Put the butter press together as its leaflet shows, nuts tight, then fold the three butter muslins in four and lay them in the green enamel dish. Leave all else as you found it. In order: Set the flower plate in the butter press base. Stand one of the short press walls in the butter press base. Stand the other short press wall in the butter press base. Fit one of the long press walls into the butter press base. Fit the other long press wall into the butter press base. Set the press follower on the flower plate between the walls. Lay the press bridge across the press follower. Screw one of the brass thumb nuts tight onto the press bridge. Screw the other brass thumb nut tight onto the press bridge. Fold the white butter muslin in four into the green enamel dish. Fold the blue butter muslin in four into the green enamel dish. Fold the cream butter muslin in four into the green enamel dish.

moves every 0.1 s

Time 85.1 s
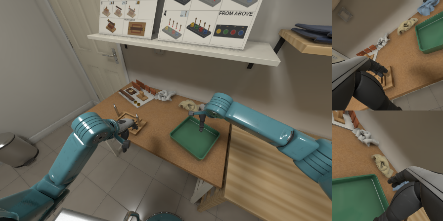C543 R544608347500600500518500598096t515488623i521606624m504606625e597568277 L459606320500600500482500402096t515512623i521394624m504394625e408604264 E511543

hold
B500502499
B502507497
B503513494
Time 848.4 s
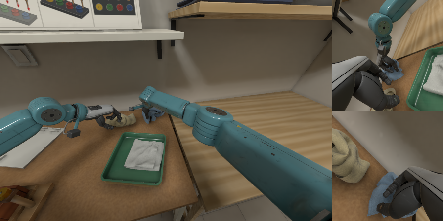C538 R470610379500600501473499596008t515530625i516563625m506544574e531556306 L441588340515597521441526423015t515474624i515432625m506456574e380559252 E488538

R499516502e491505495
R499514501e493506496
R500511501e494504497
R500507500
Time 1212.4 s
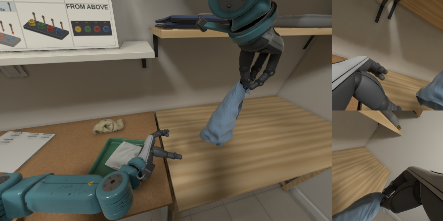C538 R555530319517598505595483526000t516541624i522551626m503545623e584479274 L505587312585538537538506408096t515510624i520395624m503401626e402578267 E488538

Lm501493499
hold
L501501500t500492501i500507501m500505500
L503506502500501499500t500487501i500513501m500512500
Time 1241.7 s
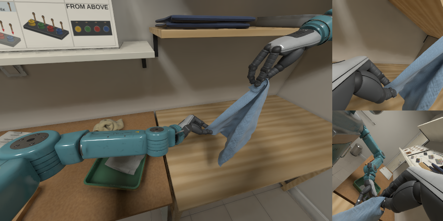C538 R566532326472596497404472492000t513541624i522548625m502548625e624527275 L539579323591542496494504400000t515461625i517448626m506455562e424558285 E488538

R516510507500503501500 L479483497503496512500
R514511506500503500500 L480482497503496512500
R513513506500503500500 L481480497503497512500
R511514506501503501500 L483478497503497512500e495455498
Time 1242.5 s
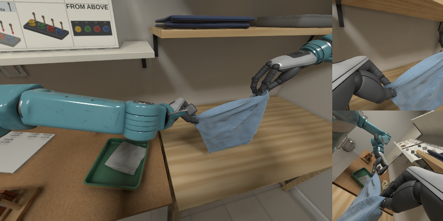C538 R575544331469595500405469501000t513541624i522548625m502548625e627533271 L524563321571570511503512401000t515461625i517448626m506455562e418524284 E488538

R502519504500503501500 L491473499503497512500e508459489
R500520503500503501500 L494472499503496512500
R499520503501503501500 L496472499503496512500
R498520503501503501500 L498473500503497512500
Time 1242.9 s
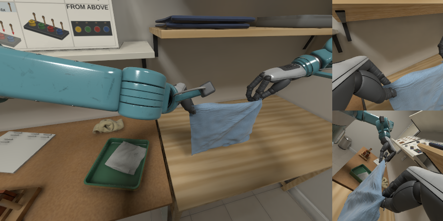C538 R576552332468595502406468505000t513541624i522548625m502548625e628536268 L520551321556581517505517402000t515461625i517448626m506455562e422508279 E488538

R497520503500503501500 L500474500503497511500
R495518502500503501500 L502476500503497510500e517475488
R494515502500503501500 L502479500502497509500
R495512501500502501500 L502484501502498507500
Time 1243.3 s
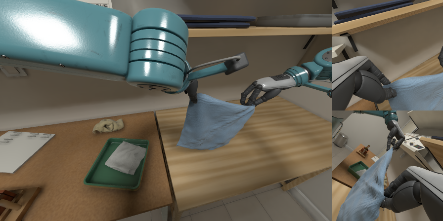C538 R574559333466594503406466509000t513541624i522548625m502548625e629538266 L520541321542588522506522403000t515461625i517449626m506455562e429498274 E488538

R495509501 L502488501502499505500
R496506500500501500500 L502492501501499503500
L501496500
hold
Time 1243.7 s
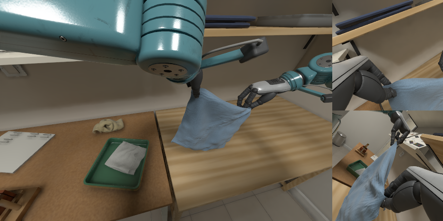C538 R572562333466594504407466511000t513541624i522548625m502548625e629538266 L521538321537590524506524403000t515461625i517449626m506455562e432495273 E488538

hold
hold
hold
hold
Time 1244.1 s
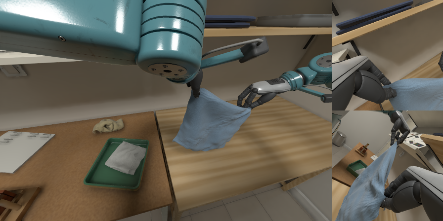C538 R572562333466594504407466511000t513541624i522548625m502548625e629538266 L520538321538589524507524403000t515461625i517449626m506455562e432495273 E488538

hold
hold
hold
hold
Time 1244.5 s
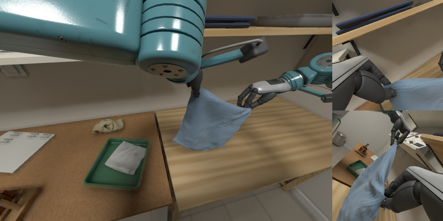C538 R572562333466594504407466511000t513541624i522548625m502548625e629538266 L520538321538589524507524403000t515461625i517449626m506455562e432495273 E488538

hold
hold
L500500500500500501500
R499502500499501501500 L501499501500500502500
R498504500497503501500 L503497501500500503500
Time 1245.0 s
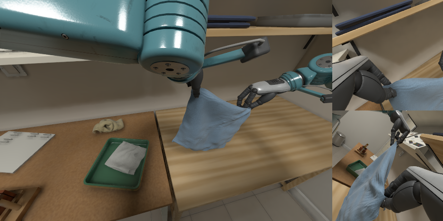C538 R572562333466594503407465512000t513541624i522548625m502548625e630538266 L521537321536590524506524403000t515461625i517449626m506455562e432495273 E488538

R496507499494505501500 L505495501501500505500
R494509499492507501500 L506494501501500506500
R493510499492508501500 L507494501500500507500
R493511499492508501500 L507494501500500508500
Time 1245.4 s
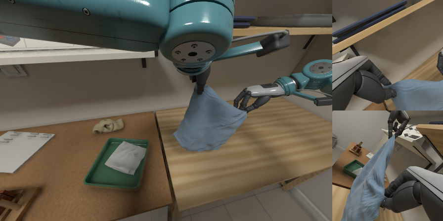C538 R569566333464593497409466525000t513541624i522548625m502547625e630539265 L523535322527593525504525403000t515461625i517449626m506455562e438493272 E488538

R493511499491508502500 L507493501501500508500
R493511499491509502500 L508493501501500508500
R492511499491509501500 L508493502500500508500
R492511499491508501500 L508493502500500508500
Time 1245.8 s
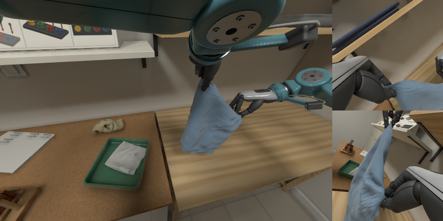C538 R566571332462592489414469541000t514541624i522548625m502547625e630540264 L526532323516595525501525403000t515461625i517449626m506455562e445491270 E488538

R492511499491508502500 L507494501500499508500
R493511499491509502500 L507494501501500507500
R494510499491508501500 L507494501501500507500e519496494
R494509499492507501500 L507494501501500507500
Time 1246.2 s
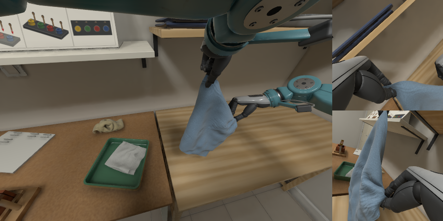C538 R563576331458589481420474554000t514541624i522548625m502547625e630541264 L528530323505596526498526403000t515461625i517449626m506455562e453491268 E488538

R495508499494506501500 L505495501500500506500
R496506499496504501500 L503497501500500504500
R498503500498502500500
hold
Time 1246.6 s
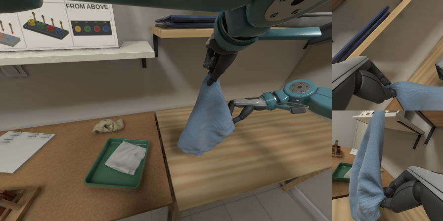C538 R561578331456587479423476560000t514541624i522548625m502547625e630541264 L529529323500597526497526403000t515461625i517449626m506455562e457490267 E488538

L500500500
hold
hold
Rt505527488i497483492
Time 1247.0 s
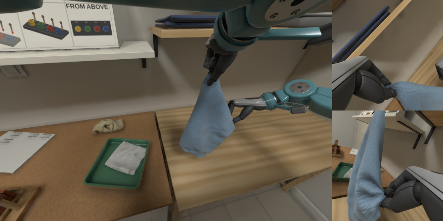C538 R561578331456588479423476560000t514541624i522548625m502547625e630541264 L529529323500597526497526403000t515461625i517449626m506455562e457490267 E488538

Rt503513495i499501500m503487487
Rt501483503i499527504m504486473
Rt501460502i496544502m504490457
Rt498450499i496545499m502497458
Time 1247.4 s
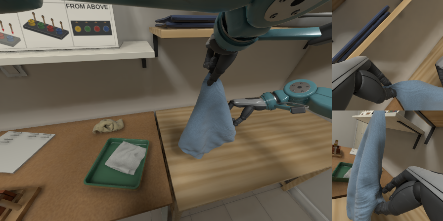C538 R561578331456588479423476560027t515517628i520582629m506535590e630541264 L529529323500597526497526403000t515461625i517449626m506455562e457490267 E488538

Ri496528496m500507478
Rt500479496i496516496
Rm500502497
Ri498508497m500502497
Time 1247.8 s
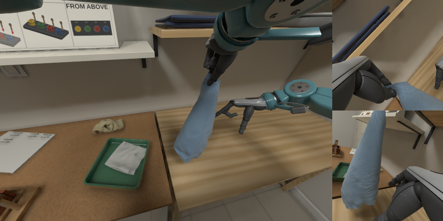C538 R561578331456588479423476560069t515488623i515602625m506542576e630541264 L529529323500597526497526403000t515461625i517449626m506455562e457490267 E488538

hold
hold
Ri500504499
hold
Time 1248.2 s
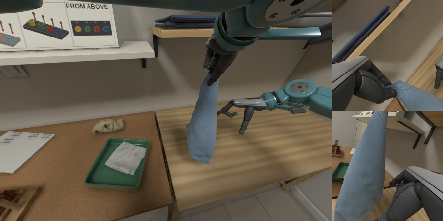C538 R561578331456588479423476560071t515488623i515604624m506543575e630541264 L529529323500597526497526403000t515461625i517449626m506455562e457490267 E488538

hold
hold
hold
hold
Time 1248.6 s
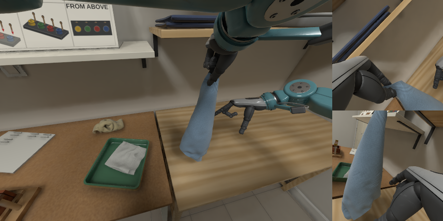C538 R561578331456588479423476560072t515488623i515606624m506543575e630541264 L529529323500597526497526403000t515461625i517449626m506455562e457490267 E488538

Re500503500
hold
hold
hold
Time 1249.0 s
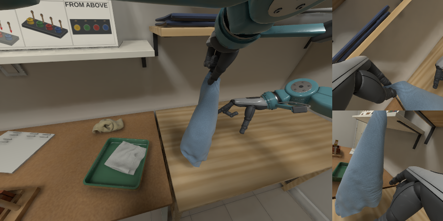C538 R561577331456588479423476560072t515488623i515606624m506543575e630541263 L529528323500597526497526403000t515461625i517449626m506455562e457490267 E488538

Re499498499
Re499498499
Re499499499
Re500501499
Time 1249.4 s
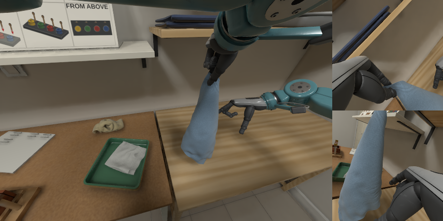C538 R561577331456588479423476560072t515488623i515606624m506543575e630541264 L529529323500597526497526403000t515461625i517449626m506455562e457490267 E488538

Re500501499
Re500500499
Re500500499
Re499500499
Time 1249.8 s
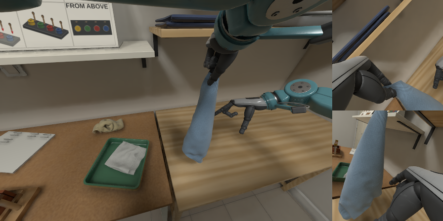C538 R561577331456588479423476560072t515488623i515606624m506543575e630541264 L529528323500597526497526403000t515461625i517449626m506455562e457490267 E488538

Re499500499
Re499500499
Re499501500
R499500500e499501500
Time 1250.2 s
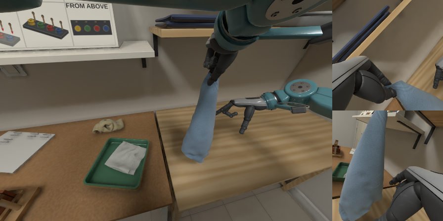C538 R561577331456588479423476560072t515488623i515606624m506543575e630541264 L529528323500597526497526403000t515461625i517449626m506455562e457490267 E488538

Re499501499
Re500500499
Re500516499
R501500500499501501500t500511502i500495502e496549501 Le501499499
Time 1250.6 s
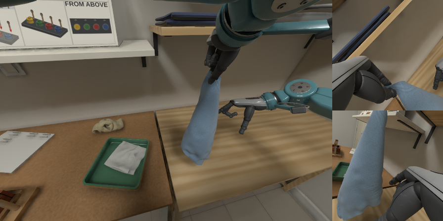C538 R561577330457588478423477560072t515488623i515606624m506544575e630541264 L530527322500597526497526403000t515461625i517449626m506455562e457489267 E488538

R503496500498502501500t500516502i500489502e480591505
R510497499498505503500t500516501i500488501e481589500
R523511500494513505500t500511500i500488500e486590489
R539516504491520508500t500510500i500489500e492578476
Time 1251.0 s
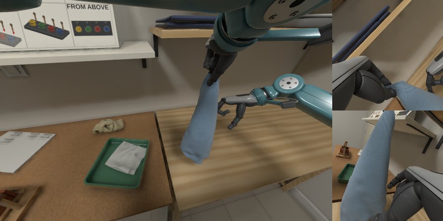C538 R554575331460588475418477552046t515506625i515590625m506544575e627552271 L529529323500597526497526403000t515461625i517449626m506455562e457490267 E488538

R547515503489524508500t500512500i500488500
R546513501488524507500t500513500i500488500
R535510501489519506500t500511500i500489500
R516506502492512505500t500509500i500488500
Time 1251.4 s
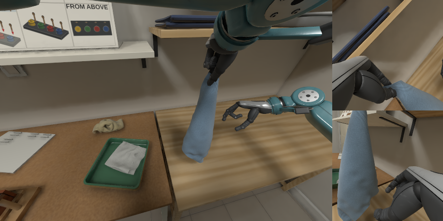C538 R567579332445580476437480575025t515520625i515576626m506544575e626568261 L529529323500597526497526403000t515461625i517449626m506455562e457490267 E488538

R507504502493509505500t500499500i500497500
R507504501493509504500t500510498i501488498m500500498
R507505500493509504500t500503500i500496500m500500499
R505506500493509505500t500507499i500493499
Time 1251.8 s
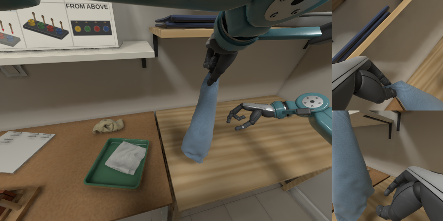C538 R570581332436573476450484585014t515526624i516567625m506543573e626570258 L529529323500597526497526403000t515461625i517449626m506455562e457490267 E488538

R503506500493509505500t501516496i502485496m500500498
R502506500493508506500t500499500i500501500m500500501
R501507500494507507500
R501508500495506509500
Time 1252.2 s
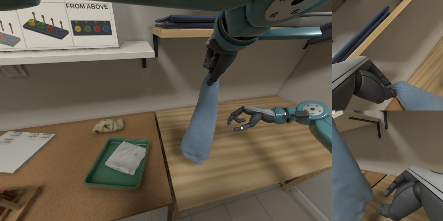C538 R570584332427564477461489591012t515528624i516566625m506543574e625574254 L529529323500597526497526403000t515461625i517449626m506455562e457490267 E488538

R501508499495506510500
R502508499494506509500
R501509499494506509500
R501509499495506509500
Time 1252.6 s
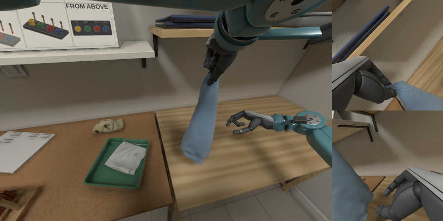C538 R570587332417551479471491595015t515526624i516567625m506543574e623580250 L529529323500597526497526403000t515461625i517449626m506455562e457490267 E488538

R501510499495506510500
R501510499495506509500
R501510499495506508500
R501509499495505508500
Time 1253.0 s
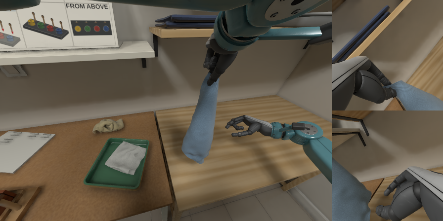C538 R570591332409538483480496598015t515526624i516567625m506543574e620585246 L529529323500597526497526403000t515461625i517449626m506455562e457490267 E488538

R500508499496504507500
R500506499497503505500
R500504499498502503500
R500502500499502502500
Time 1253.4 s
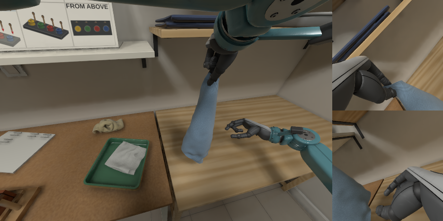C538 R570593332406531486485498599015t515526624i516567625m506543574e618588243 L529529323500597526497526403000t515461625i517449626m506455562e457490267 E488538

R500501500
hold
hold
hold
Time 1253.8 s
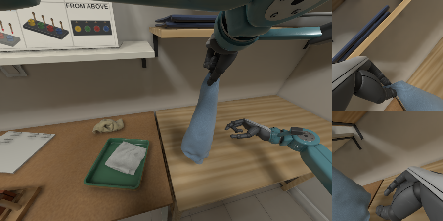C538 R570593332406531487485498599015t515526624i516567625m506543574e618589243 L529529323500597526497526403000t515461625i517449626m506455562e457490267 E488538

hold
hold
hold
hold
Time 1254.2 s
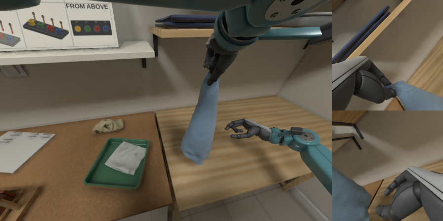C538 R570593332406531487485498599015t515526624i516567625m506543574e618589243 L529529323500597526497526403000t515461625i517449626m506455562e457490267 E488538

L500500500500501500500
L500500499500503500500
L500500499500505500500
L500500499500506500500
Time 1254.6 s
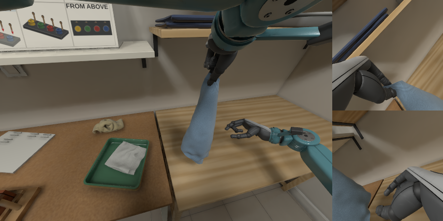C538 R570593332406531487485498599015t515526624i516567625m506543574e618589243 L529529323502597526492526404000t515461625i517449626m506455562e456490267 E488538

L500500498500507500500
L501500498500508500500
L500500498500509500500
L500500498500510500500
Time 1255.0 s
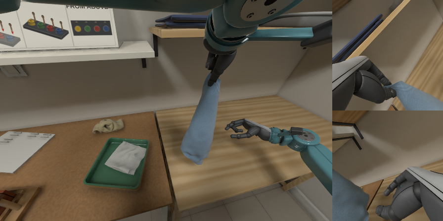C538 R570593332406531487485498599015t515526624i516567625m506543574e618589243 L530529322505597526480526405000t515461624i517449626m506455562e451491269 E488538

L500500498500511500500
L500501497500513500500
L500500497500513500500
L500500497499513500500
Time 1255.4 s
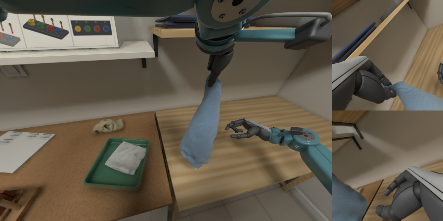C538 R570593332406531487485498599015t515526624i516567625m506543574e618589243 L530529321509597525464526411000t515460624i517449626m506455562e445492271 E488538

L500500498499513500500
L500501498500513500500
L500501497500513500500e488505504
L500500497500513500500
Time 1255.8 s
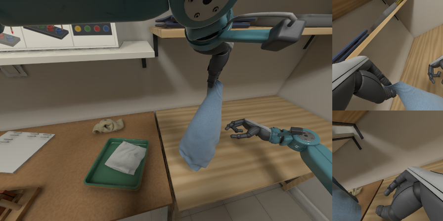C538 R570593332406531487485498599015t515526624i516567625m506543574e618589243 L530529320513597522447526419000t515460624i517449626m506455562e439495274 E488538

L501500497500513499500
L501501498500513499500
L500500498500513500500
L500500498499512500500
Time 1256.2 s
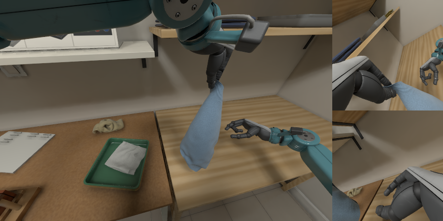C538 R570593332406531487485498599015t515526624i516567625m506543574e618589243 L530529319518597519433526431000t515460624i517449625m506455562e435500276 E488538

L500500497499513500500
L500501497500513500500
L500500498500513500500
L501500498500513500500i506530484
